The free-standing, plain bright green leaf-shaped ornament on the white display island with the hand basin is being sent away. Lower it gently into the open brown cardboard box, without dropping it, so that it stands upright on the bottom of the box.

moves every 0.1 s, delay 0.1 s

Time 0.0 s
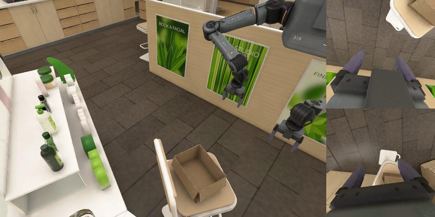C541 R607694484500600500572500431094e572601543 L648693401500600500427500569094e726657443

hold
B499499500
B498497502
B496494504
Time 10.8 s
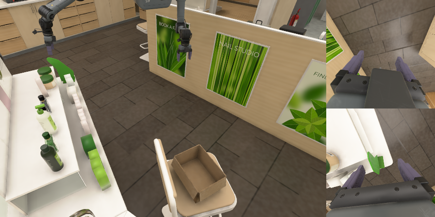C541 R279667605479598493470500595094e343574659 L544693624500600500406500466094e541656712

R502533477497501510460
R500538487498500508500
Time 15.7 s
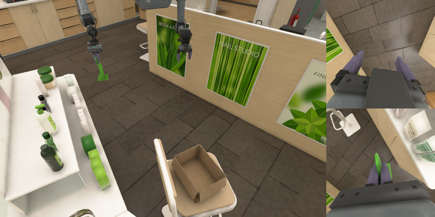C541 R375675577505594466401500487009e343572659 L544693624500600500406500466094e541656712

R500499500 B504502500
B508504500
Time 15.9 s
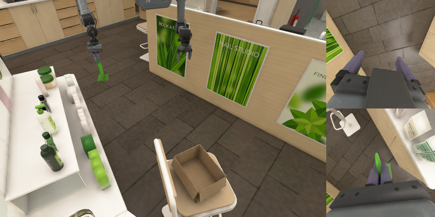C541 R376675577505594466401500487009e344572658 L544693624500600500406500466094e541656712

B513506501
B518508501
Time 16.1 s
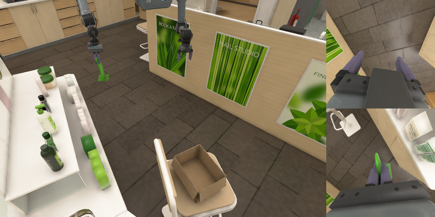C541 R378675575505594466401500486009e346572656 L546693622500600500406500466094e543656710

B522510501
B526513500
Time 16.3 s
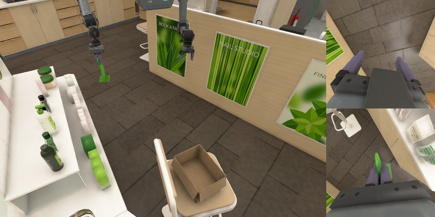C541 R382675571505594466401500486009e350572652 L550693618500600500406500466094e547656706

B530515501
B533516501
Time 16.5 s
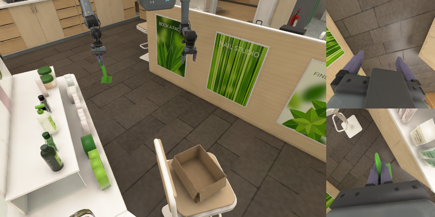C541 R387675566505594466401500486009e355572647 L556693613500600500406500466094e552656701

B537518501
B541519501
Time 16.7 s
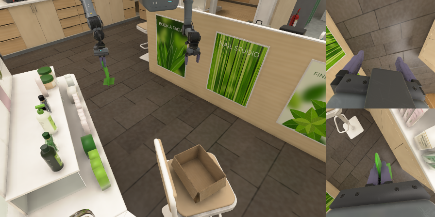C541 R394675559505594466401500486009e362572641 L562693607500600500406500466094e559656695

B544521502
B547523502
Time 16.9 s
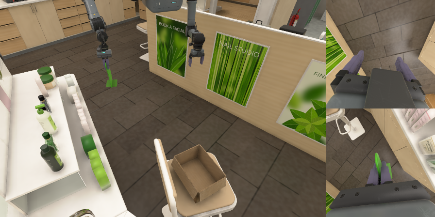C541 R402675551505594466401500486009e370572633 L570693599500600500406500465094e566656688

B551525502
B554526502
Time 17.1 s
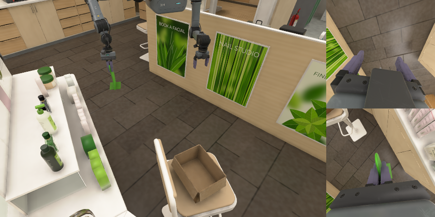C541 R411675542505594466401500486009e379572624 L579693591500600500406500465094e575656679

B556526502
B557527502
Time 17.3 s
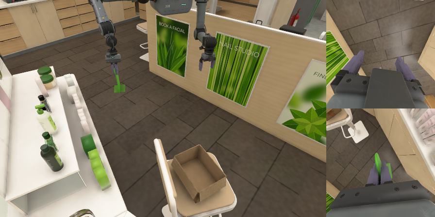C541 R422675532505594466401500485009e389572613 L590693581500600500406500465094e585656670

B559529502
B562530502
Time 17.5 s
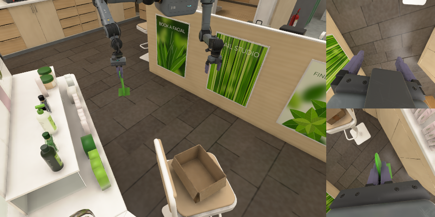C541 R430675524505594466401500485009e394572608 L597693574500600500407500464094e590656665

B564530502
B564531502
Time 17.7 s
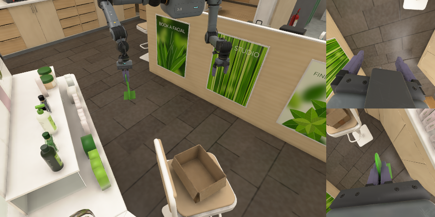C541 R445675510506594466401500485009e411572592 L612693561500600500407500464094e607656649

B565531502
B565532502
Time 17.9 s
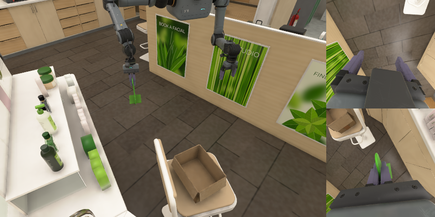C541 R457675499506594466401500484009e423572580 L624693550500600500407500464094e619656638

B566532502
B566532502
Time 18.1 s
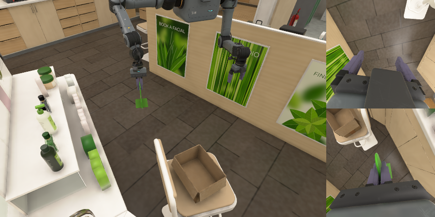C541 R469675488506594466401500484009e435572569 L636693539500600500407500464094e631656627

B565531502
B565531502
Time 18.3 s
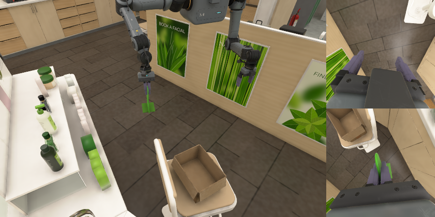C541 R482675476506594466401500484009e447572557 L649693528500600500407500463094e643656617

B564531502
B563530502
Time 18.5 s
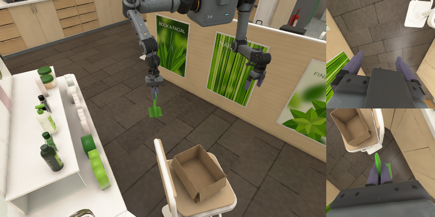C541 R494675465506594466401500483009e459572546 L661693517500600500407500463094e655656606

B561529502
B560529502
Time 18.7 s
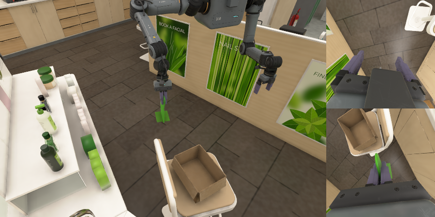C541 R505675454506594466401500483009e471572535 L672693507500600500407500463094e666656596

B557528502
B555527502
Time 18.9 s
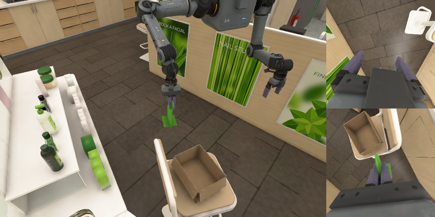C541 R517675444506594466401500483009e482572525 L683693498500600500407500462094e676656586

B553525502
B550524502
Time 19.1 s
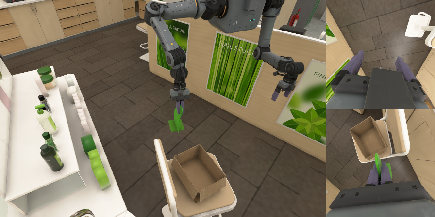C541 R527675435506594466402500482009e492572516 L693693489500600500407500462094e686656577

B547523502
B543521501
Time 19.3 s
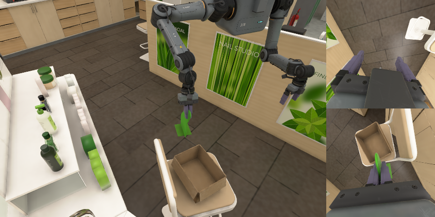C541 R536675427506594466402500482009e501572507 L702693481500600500408500462094e695656570

B540519501
B537517501
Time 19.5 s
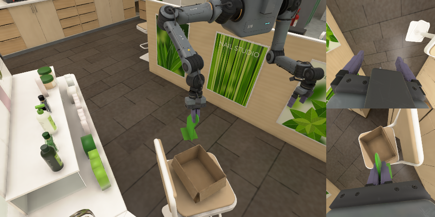C541 R542675422506594466402500482009e505572504 L708693476500600500408500462094e699656566

B533516501
B529514501
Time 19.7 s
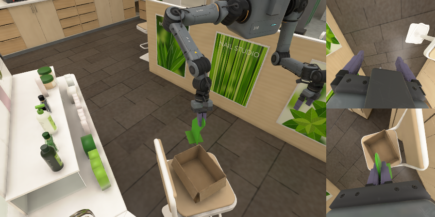C541 R550675414506594466402500482009e514572495 L716693469500600500408500462094e709656558

B525512501
B521510501
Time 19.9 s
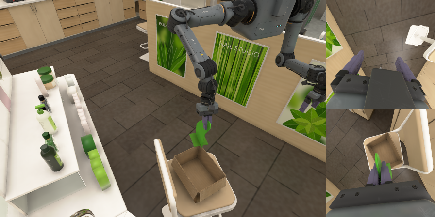C541 R555675410506594466402500482009e519572490 L721693465500600500408500461094e713656553

B516508501
B512506501
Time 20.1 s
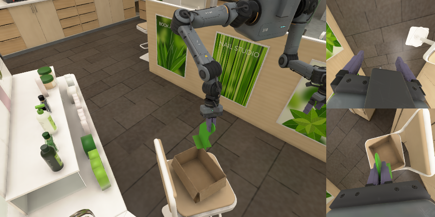C541 R559675407507594466402500482009e523572487 L725693462500600500408500461094e717656551

B508504500
hold
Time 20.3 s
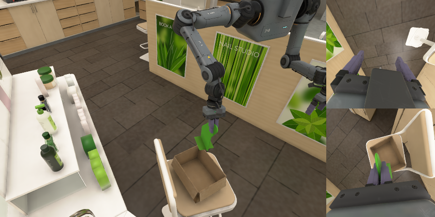C541 R560675405507594467402500482009e524572486 L726693461500600500408500461094e718656549

hold
hold
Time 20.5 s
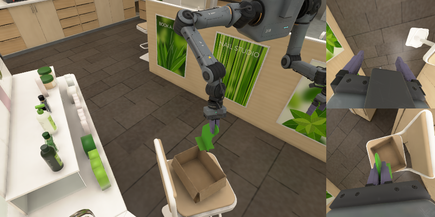C541 R560675406506594467402500482009e524572486 L726693461500600500408500461094e718656549

hold
hold
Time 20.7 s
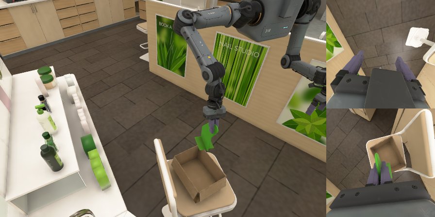C541 R560675406507594467402500482009e524572486 L726693461500600500408500461094e718656549

R497510492500496500500
R494522484500492500500
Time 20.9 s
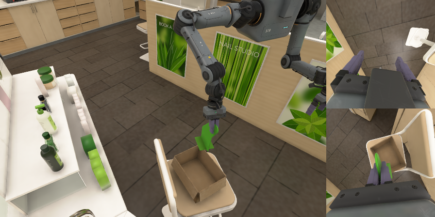C541 R560676404507594467402500479009e525573485 L726693461500600500408500461094e718656549

R492531478500488500500
R491538476500486500500
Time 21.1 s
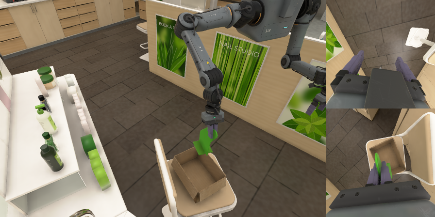C541 R558683399510594467404500471009e527577480 L726693461500600500408500461094e718656549

R492544479500485500500
R494548485500486501500
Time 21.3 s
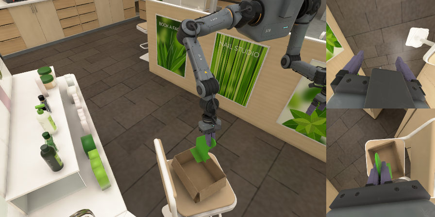C541 R556693394514594469408501460009e530584475 L726693461500600500408500461094e718656549

R497551491500492501500
R498552497
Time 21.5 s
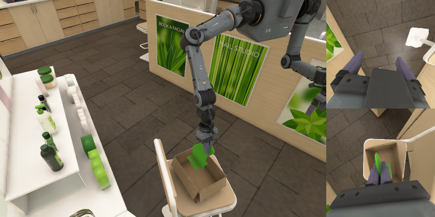C541 R555705392516594470412500453009e535591471 L726693461500600500408500461094e718656549

R499551499
R500548500500500500500
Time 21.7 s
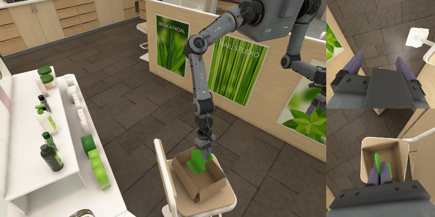C541 R555716392516594470412500453009e540599468 L726693461500600500408500461094e718656549

R500541500
R499533501
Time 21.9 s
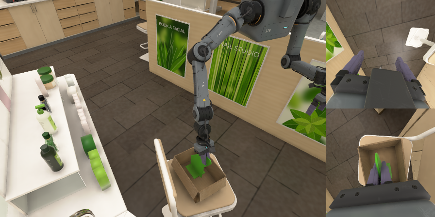C541 R555724392517594470412501453009e542603467 L726693461500600500408500461094e718656549

R499523501
R500515500
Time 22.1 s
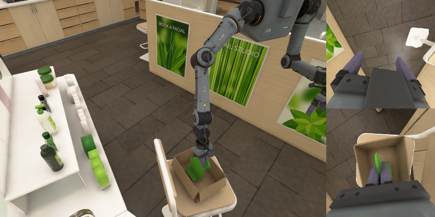C541 R555731392517594470412501453009e548611466 L726693461500600500408500461094e718656549

R500509499
R500507500
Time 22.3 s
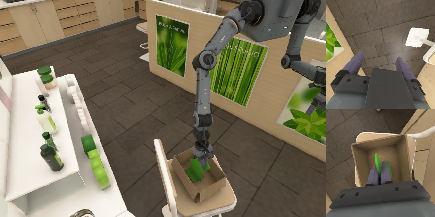C541 R555733392517594470412500453009e550612465 L726693461500600500408500461094e718656549

R499505501
hold
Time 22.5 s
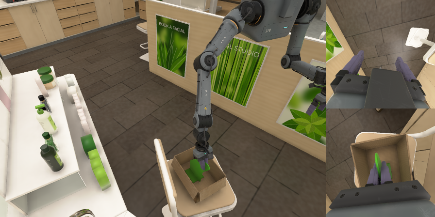C541 R555734392516594470412500453009e551613465 L726693461500600500408500461094e718656549

hold
R500503502500500500524
hold
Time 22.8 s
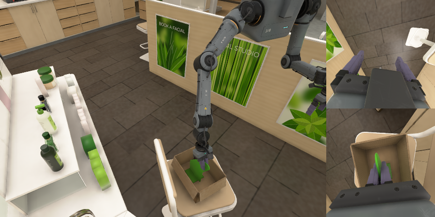C541 R555734392516594470412500453009e551613465 L726693461500600500408500461094e718656549

hold
hold
R500503501
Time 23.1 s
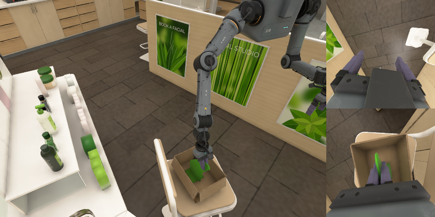C541 R555734392516594470412500453020e551614465 L726693461500600500408500461094e718656549

hold
R500497500500500500540
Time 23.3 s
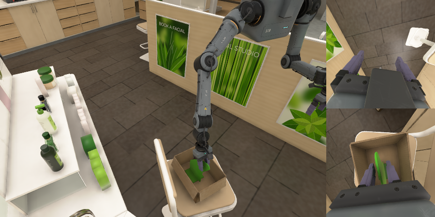C541 R555735392516594470412500453033e552614465 L726693461500600500408500461094e718656549

R500487500500500500540
R499476500500500500540
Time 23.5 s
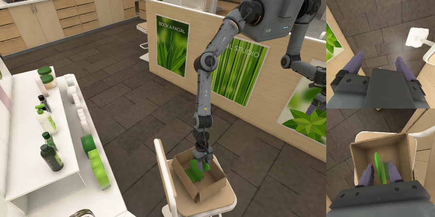C541 R555734392516594470412500453054e549612465 L726693461500600500408500461094e718656549

R499465500500500500533
R502458502
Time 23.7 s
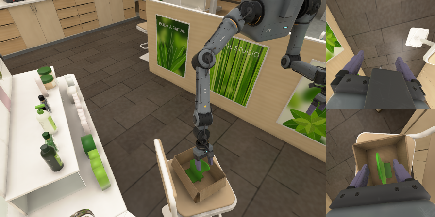C541 R555727392516594470412500453083e544606467 L726693461500600500408500461094e718656549

R505457507
R509461513
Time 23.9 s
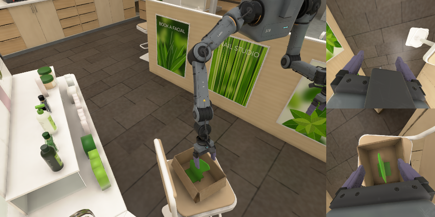C541 R556718393516594470412500453094e538598469 L726693461500600500408500461094e718656549

R510470516
R510479515
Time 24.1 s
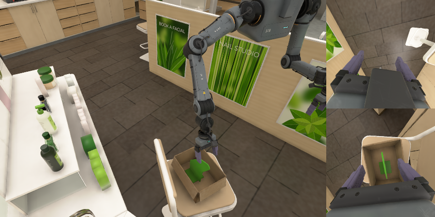C541 R558709396516594470412500453094e534592472 L726693461500600500408500461094e718656549

R506489510
R502497503
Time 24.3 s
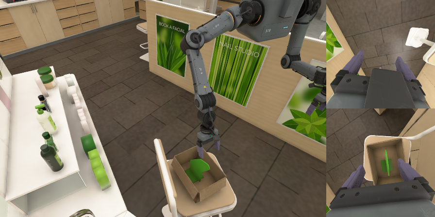C541 R560705399516594470412500453094e532589474 L726693461500600500408500461094e718656549

hold
hold
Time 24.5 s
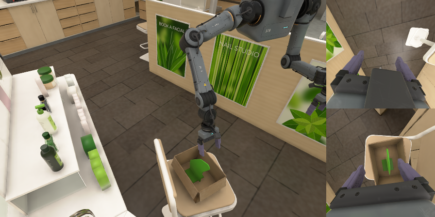C541 R560705399516594470412500453094e532589474 L726693461500600500408500461094e718656549

hold
hold
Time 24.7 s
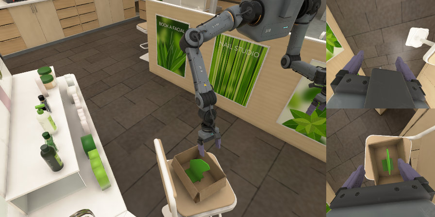C541 R560705399516594470412500453094e532589474 L726693461500600500408500461094e718656549

hold
hold
